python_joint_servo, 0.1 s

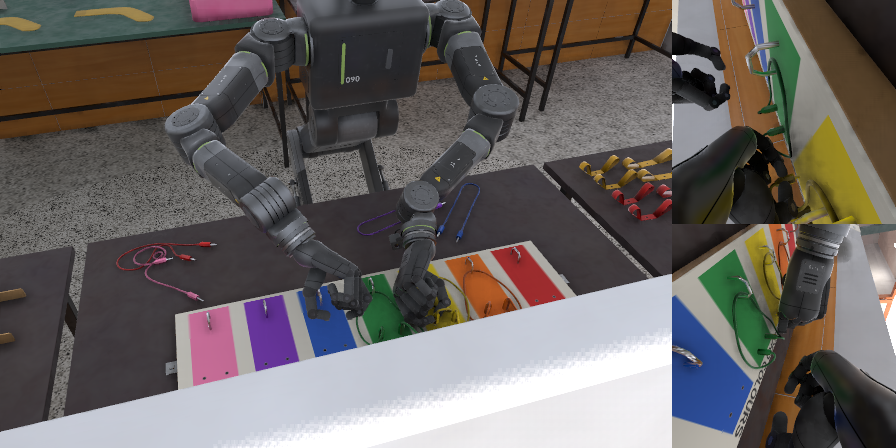R joints 83 42 -69 68 90 -40 -77, 736 -255 86, 69 -15 -71, 22 98 0, 13, tips 18 27 106, 18 67 108, 7 44 74, -10 40 66, -22 39 59. L joints 85 -2 -94 53 12 -41 11, 744 -78 39, 80 36 -48, -42 91 -3, 0, tips 17 -35 106, 19 -55 108, 7 -44 66, -10 -42 58, -22 -41 53. Torso joints 191. Base. Camera 1251 -389 748, -74 19 -65, 26 96 -1
right.servo_j([1.441, 0.732, -1.210, 1.182, 1.567, -0.696, -1.338])
right.gripper.move(0.013)
right.move_thumb(0.018, 0.027, 0.106)
right.move_index(0.018, 0.067, 0.108)
right.move_middle(0.007, 0.044, 0.074)
right.move_ring(-0.010, 0.040, 0.066)
right.move_little(-0.022, 0.039, 0.059)
left.servo_j([1.484, -0.041, -1.639, 0.932, 0.205, -0.709, 0.186])
left.gripper.move(0.000)
left.move_thumb(0.017, -0.035, 0.106)
left.move_index(0.019, -0.055, 0.108)
left.move_middle(0.007, -0.044, 0.066)
left.move_ring(-0.010, -0.042, 0.058)
left.move_little(-0.022, -0.041, 0.053)
torso.move(0.191)
base.move(0.000, 0.000, 0.000)

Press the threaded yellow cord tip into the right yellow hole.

right.servo_j([1.442, 0.731, -1.210, 1.180, 1.567, -0.697, -1.339])
right.gripper.move(0.012)
right.move_little(-0.021, 0.039, 0.059)
left.servo_j([1.476, -0.040, -1.635, 0.921, 0.226, -0.694, 0.178])
left.move_thumb(0.020, -0.056, 0.093)
left.move_index(0.023, -0.035, 0.093)
left.move_middle(0.007, -0.045, 0.064)
left.move_ring(-0.011, -0.043, 0.056)
left.move_little(-0.022, -0.042, 0.052)
